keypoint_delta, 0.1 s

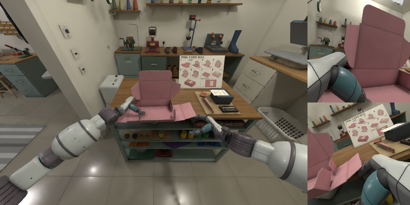R 252 535 410, -75 58 32, 37 -2 93, 94, tips 21 1 153, 30 115 155, 6 115 155. L -84 507 563, 72 62 31, 4 41 -91, 83, tips 31 -8 150, 30 -111 154, 6 -112 154. Base. Head 0 40. Camera 1361, 0 64 77, 100 0 0

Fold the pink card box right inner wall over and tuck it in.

R477462498518531516534512517t500498500i500504500m500502500 L503512499497511491498494515t486514497i500501501m500500500 B500500500
